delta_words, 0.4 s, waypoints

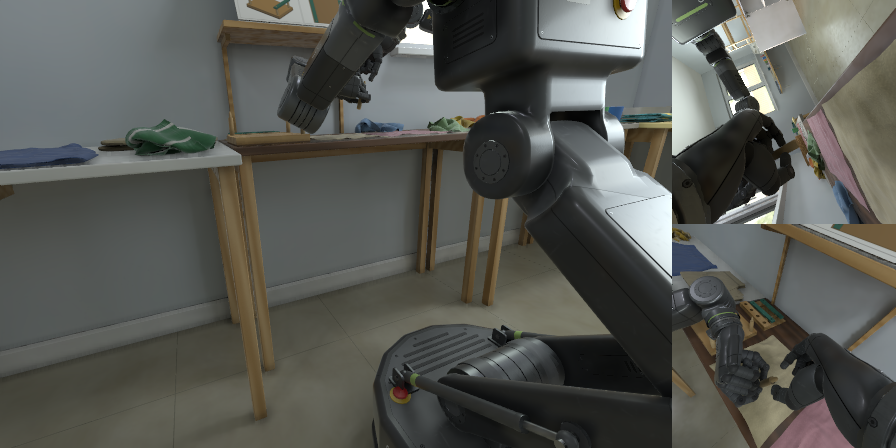R 98 -120 1115, -25 94 -24, -80 -6 60, 16, tips 15 25 124, 15 69 126, 6 44 74, -10 40 66, -22 39 59. L 87 -47 1102, 55 34 76, -81 0 58, 2, tips 18 -34 106, 19 -58 108, 6 -44 64, -10 -42 58, -21 -41 52. Base. Camera 848, -1 32 95, 100 3 0

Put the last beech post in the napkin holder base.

R left 10 down 36 near 9 tipaway 1 open 1t500500500i500500500m500500500r500500500l500500500 L right 0 close 2t500497499i501504498m500500500r500500500l501500501 B500500500
